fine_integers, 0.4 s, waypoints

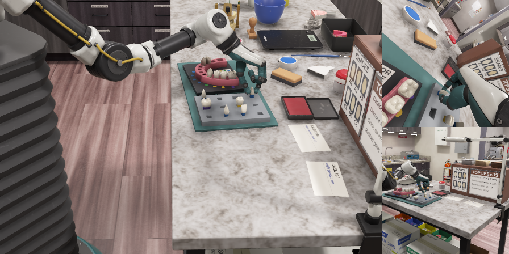R 557 -479 46, -14 -23 -96, 73 -68 6, 1, tips 15 34 124, 16 58 125, 6 44 73, -10 40 65, -21 40 59. Base. Camera -489 -1150 706, 64 55 -54, 66 -75 1
55704,-47947,4608,27236,11635,-3280,129,1502,3447,12400,1600,5751,12526,625,4402,7345,-964,3999,6547,-2134,3952,5896,0,0,0

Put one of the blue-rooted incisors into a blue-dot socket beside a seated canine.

55741,-47980,5099,27238,11637,-3280,0,1652,4848,11902,1803,4503,12026,626,4400,6932,-961,3996,6119,-2102,3958,5487,1,2,-1
